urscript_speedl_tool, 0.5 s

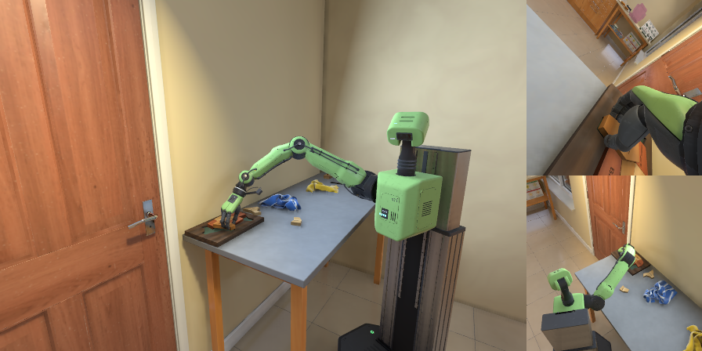R -159 492 1145, -16 98 13, -55 2 -84, 31, tips 15 24 124, 24 70 125, 6 70 125, -10 43 56. Base. Camera 1420, 0 23 97, 100 2 0

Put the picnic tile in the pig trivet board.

speedl(in_tool([0.001, -0.001, 0.008, 0.02, 0.00, -0.01]), a=5)
rq_move(213)
set_thumb([0.000, 0.000, 0.000])
set_index([0.000, 0.000, 0.000])
set_middle([0.000, 0.000, 0.000])
set_ring([0.000, 0.000, 0.000])
set_base([0.000, 0.000, 0.000])
